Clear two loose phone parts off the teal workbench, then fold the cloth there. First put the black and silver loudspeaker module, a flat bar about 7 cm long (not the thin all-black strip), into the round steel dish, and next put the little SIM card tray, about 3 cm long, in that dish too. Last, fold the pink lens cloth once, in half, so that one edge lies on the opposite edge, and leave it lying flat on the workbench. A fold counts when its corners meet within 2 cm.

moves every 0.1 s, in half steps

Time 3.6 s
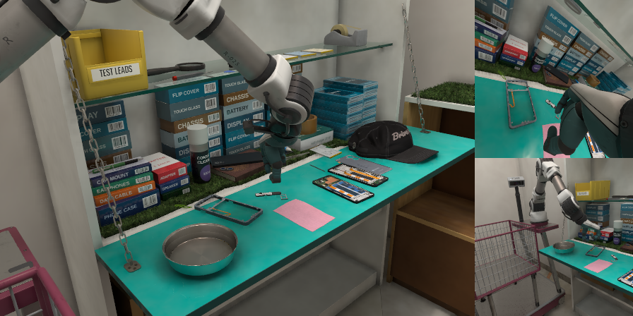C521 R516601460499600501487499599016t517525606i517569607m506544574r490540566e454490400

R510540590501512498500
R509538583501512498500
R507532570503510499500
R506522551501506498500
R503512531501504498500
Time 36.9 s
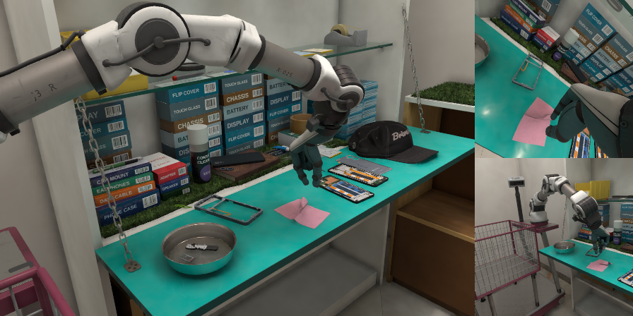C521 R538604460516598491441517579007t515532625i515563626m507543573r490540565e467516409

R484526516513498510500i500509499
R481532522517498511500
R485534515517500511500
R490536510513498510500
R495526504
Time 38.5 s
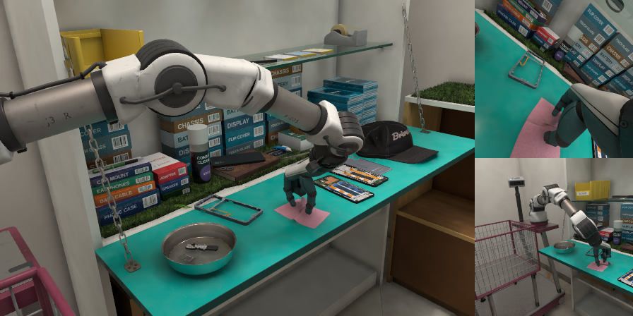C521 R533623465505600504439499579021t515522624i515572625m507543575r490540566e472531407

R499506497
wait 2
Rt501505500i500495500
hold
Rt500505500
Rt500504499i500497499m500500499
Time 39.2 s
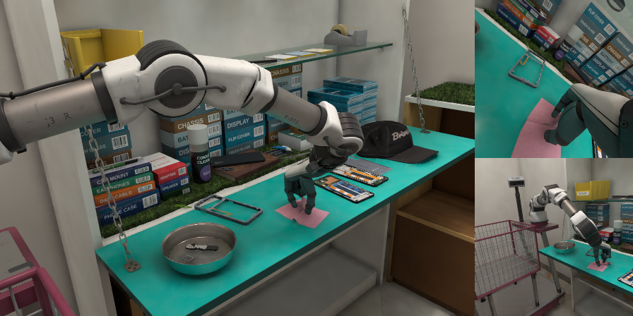C521 R533623465505600504439500579016t515525625i515568625m507543575r490540566e472532407

Rt500506499i500496499m500500497r500500497
hold
R498502499m500500497r500500497
Rm500500497r500501497
hold
Rt501503500i500499500m500500498
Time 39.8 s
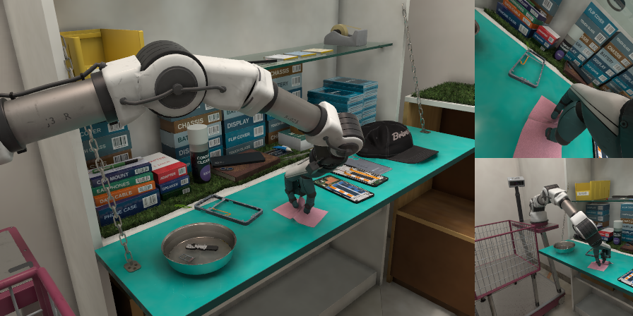C521 R533623465505600504439500579010t515529624i515564624m507544569r490541561e472532407

hold
R497496498t501501500i500501500
R497484498t501497500i500505501m499500502r500499502
R497476498500498500500t500491501i499509501m499499504r500499504
R493476496498496499500t500490501i500510501r500499505
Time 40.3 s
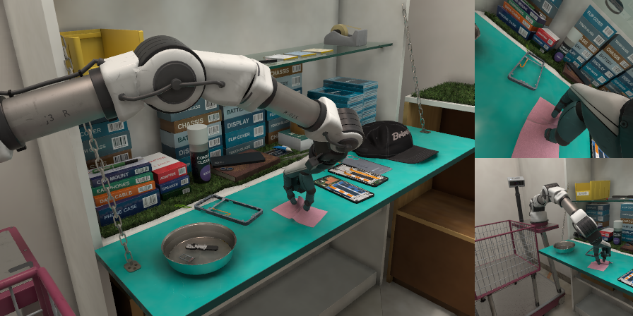C521 R533621465505600504439500579014t515527624i515568625m506543571r490540563e472530407

R491488495m500500502
R496498495t500496500i500503500m500501502
R499504497
R499508497
R499512497
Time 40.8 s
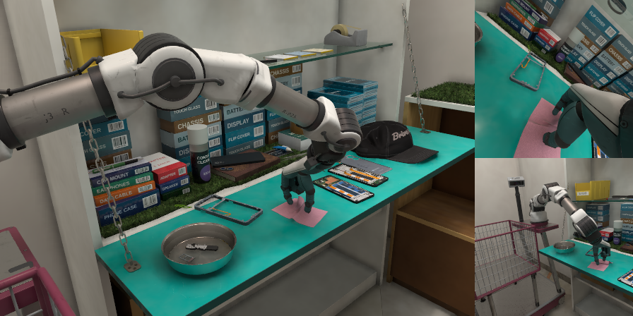C521 R532621465505600503438501578025t515519625i515574626m506544574r490540566e471529407

R499514497
R499512497
hold
R499504497
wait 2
Rt500506500i500495500
hold
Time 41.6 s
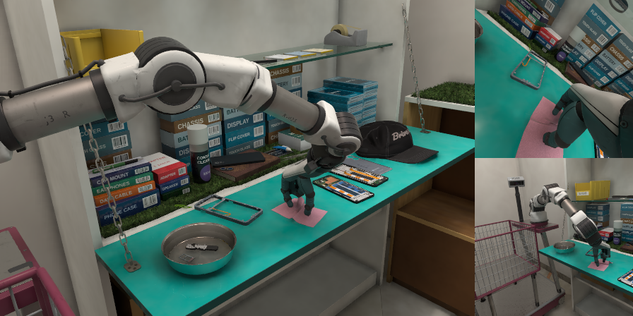C521 R532623465505600504438500578023t515521625i515574625m506544574r490540566e472530407

Rt500506500
Ri500495500
R499504497t500505499i500495499r500500499
Rt501507499i501493499m500500497r500500497
hold
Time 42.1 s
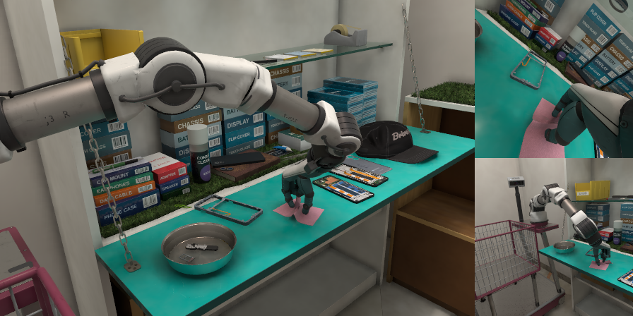C521 R532623465505600504438500578014t515528624i515569625m506544572r490540564e472531407

Rm500500497r500500497
Rt500503499i500496499m500500497r500500497
Rt500503499i500496499m500500497
Rm500500497r500501498
Rt500501500r500501498
Ri500498500
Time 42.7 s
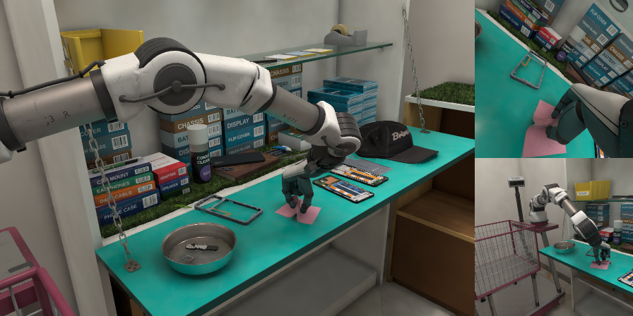C521 R532623465505600504438500578008t515532623i516565624m506544567r490541560e472531407

Rr500501499
hold
Rt500499501i500500501r500500501
Rt500498501m500500501
Rt500501500i500498500
Rt500503499i500496499
Rm500501500
Rm500501499r500500499
hold
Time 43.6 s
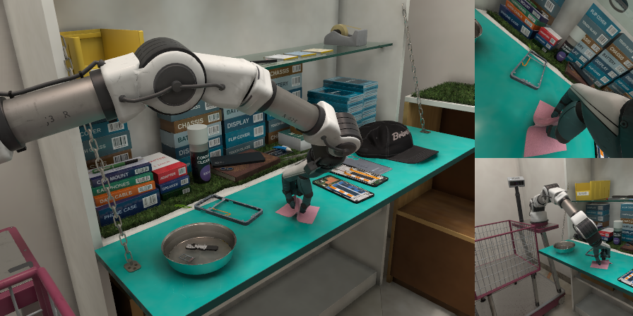C521 R532623465505600504438500578005t515534623i515563624m506544567r490541560e472531407

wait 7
Rt500502500i501496500m500500499r500501499
Rm500500498r500501498
Ri501495499
Rt500502500i500495499
Rt500502499i500496499m500501499r500500499
hold
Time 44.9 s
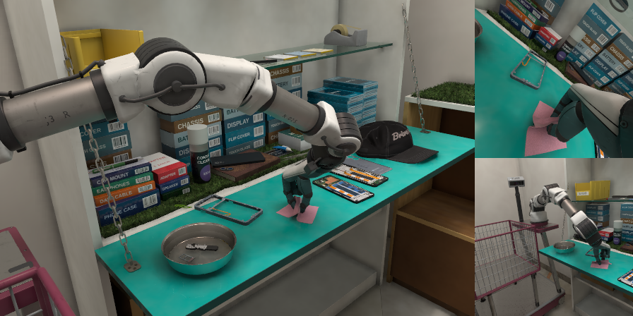C521 R532623465505600504438500578000t516537623i516559624m506544564r490542557e472531407

Rt500502500i500498500
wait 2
Rt500502500i500497500
R500500496
R500496496i500496499
R500488496t500502500
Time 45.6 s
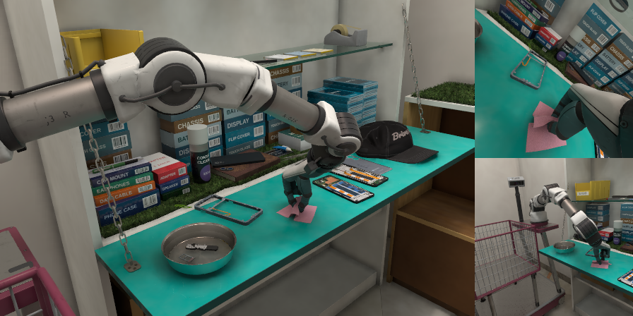C521 R532623465505600503438500578000t516540623i516556624m506545564r490542557e472531407

R500476496i500497499
R500464496499500497500
R505454491494500494500
R508446486490500492500t500502499
R513444480487502490500
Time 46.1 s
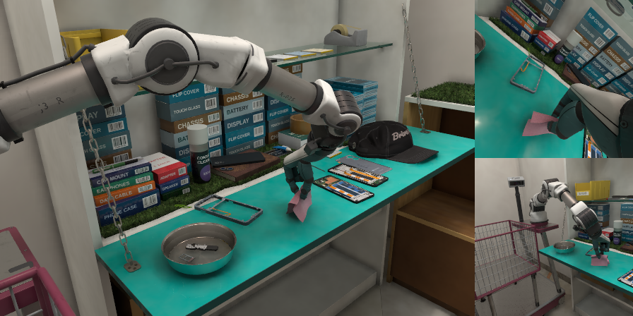C521 R534612463510600498438507578000t516541623i516556624m506545564r490542557e469523407

R519448474483502489500
R519454474485500490500
R515460476489500491500
R513468480492502493500
R509476484496500495500
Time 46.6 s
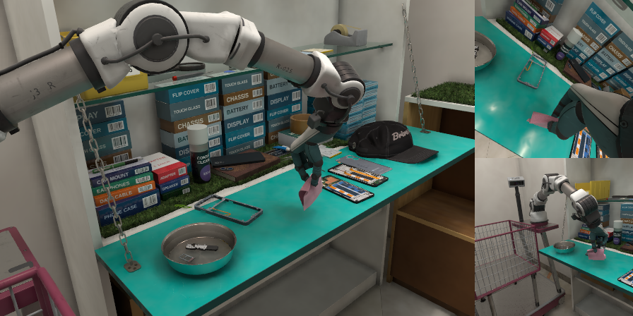C521 R539602457518598488440521577000t516541623i516556624m506545564r490542557e466515409

R505488491
hold
hold
hold
hold
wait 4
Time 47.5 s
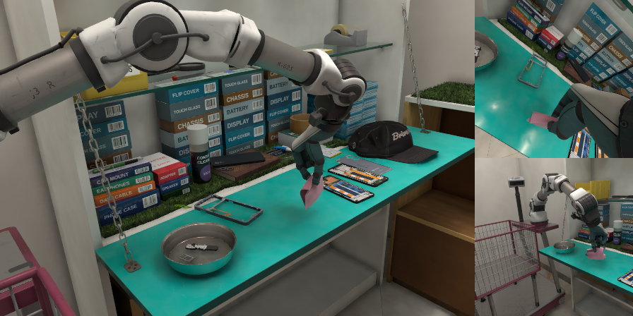C521 R539601456518597487440521577000t516541623i516556624m506545564r490542557e466515408

R500504500498500499500
R500514504
R499526511496500495500
R499534513492502493500
R491536520490502492500
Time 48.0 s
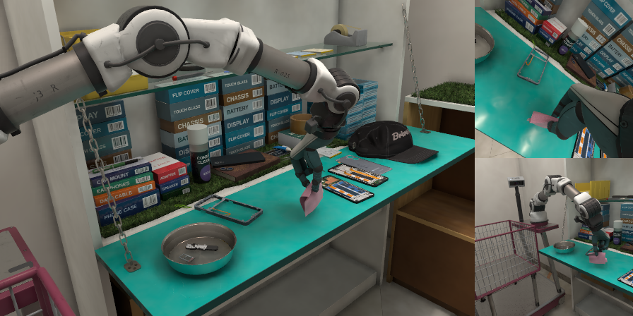C521 R539608459522596483441527576000t516541623i516556624m506545564r490542557e466518412

R485534524490500492500
R479528525490500492500
R474526527492502493500
R469524526
R470522525
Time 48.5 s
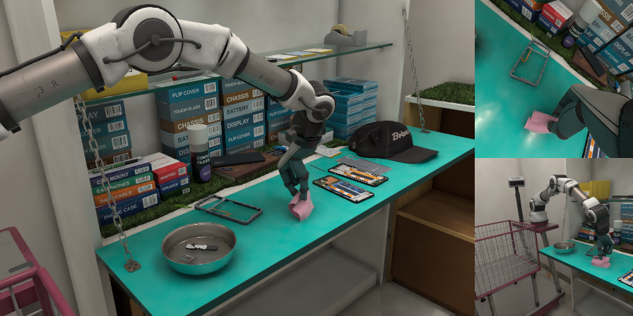C521 R533617466526594476443535575000t516541623i516556624m506545564r490542557e462517419

R472520526
R476518523
R480514516
R484508512
hold
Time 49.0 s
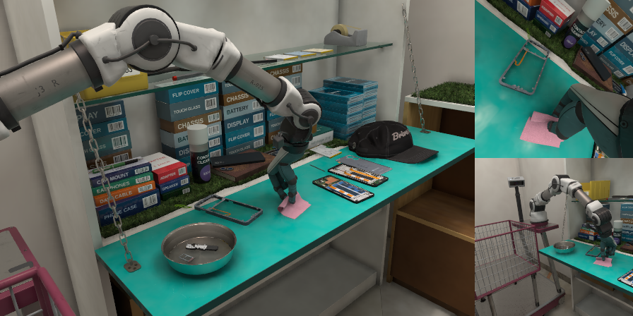C521 R527621472526594477443535575000t516541623i516556624m506545564r490542557e460517423

R498498499
hold
hold
R498496499
R496496500t500498500i500501500m500500502r500500502
R495494502t499492501i499506501m500500504r500499505
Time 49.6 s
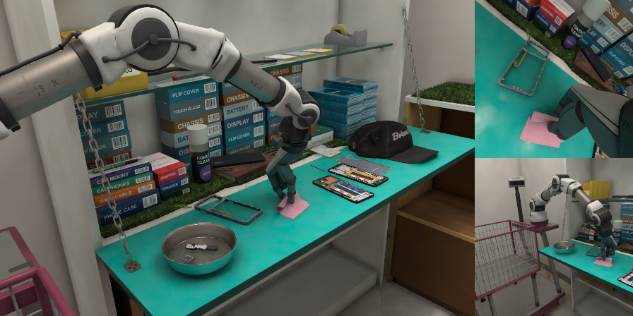C521 R527621472526594477443535575000t516540622i516556624m506545565r490542558e460517423

R494494503t499487502i499510502m500497507r500497507
R493494505m500499508r500498507
R493494505t500493501i499505501
R494494503
R494494503m500500502
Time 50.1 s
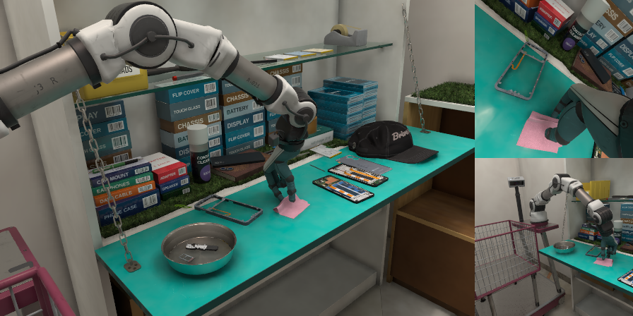C521 R525620473526594477443535575012t515528624i515566626m507544573r490540566e459516424

R495494502
hold
hold
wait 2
R498488499t500489500i500511500
R498476499t500479500i500521500
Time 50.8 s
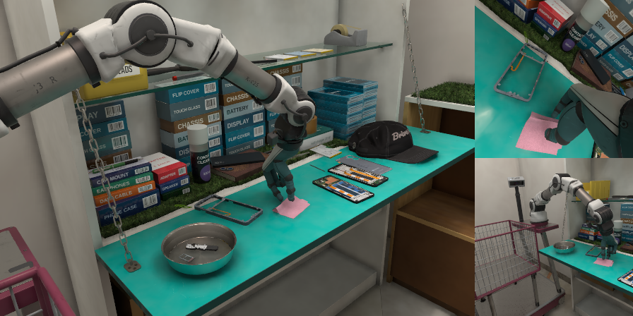C521 R525619474526594477443535575015t515526624i515568626m507543574r490540566e458515424

R499456497503498502500
R499440493509498505500
R501430482518498512500e508476465
R504426472526498519500t500499500e517482448
R506428469529498523500
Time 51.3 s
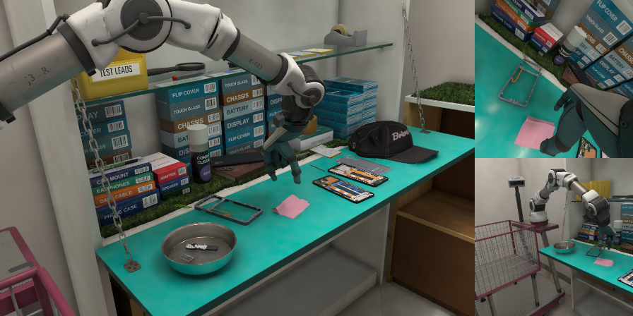C521 R525604472518598489440520577044t515507624i515587626m507543574r490540566e459508416

R506434469527498522500
R504448472521498516500
R503464479511500509500
R500480488504500505500
hold
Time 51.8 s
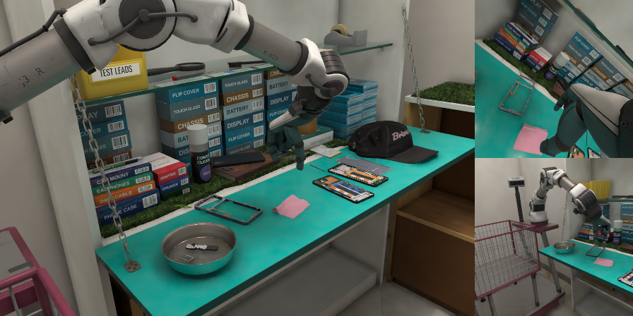C521 R525593467506600504437501578044t515507625i515587626m507543574r490540566e463506406

hold
hold
R502496497
hold
hold
hold
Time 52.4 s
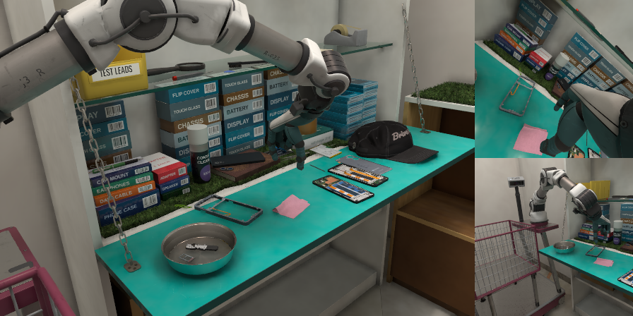C521 R525593467506600504437501578044t515507625i515587626m507543574r490540566e463507406

hold
hold
hold
hold
hold
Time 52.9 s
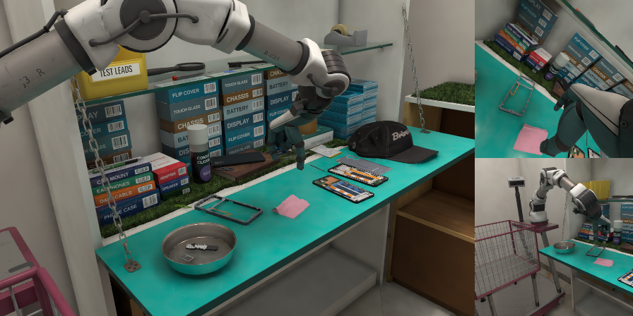C521 R525593467506600504437501578044t515507625i515587626m507543574r490540566e463507406

done
